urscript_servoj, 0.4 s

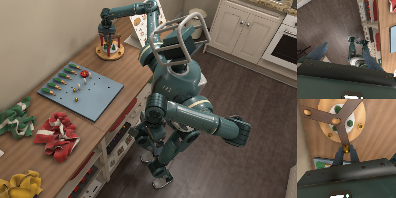R joints 46 124 -69 94 -67 73 91, 183 -653 166, 0 0 -100, -87 50 0, 20. L joints -5 133 38 98 -41 106 -147, 333 303 449, 0 0 -100, 0 -100 0, 110. Torso joints 425. Base. Camera 581 668 1232, -32 -54 -78, -90 43 8
servoj([0.8027, 2.1680, -1.1962, 1.6384, -1.1716, 1.2699, 1.5842]) # right
rq_move(209) # right
servoj([-0.0933, 2.3291, 0.6620, 1.7090, -0.7106, 1.8471, -2.5716]) # left
rq_move(0) # left
set_torso([0.425])
set_base([0.000, 0.000, 0.0000])

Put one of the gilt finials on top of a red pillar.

servoj([0.8030, 2.1573, -1.2009, 1.6429, -1.1921, 1.2633, 1.6120]) # right
rq_move(255) # right
servoj([-0.0931, 2.3284, 0.6616, 1.7112, -0.7110, 1.8459, -2.5707]) # left
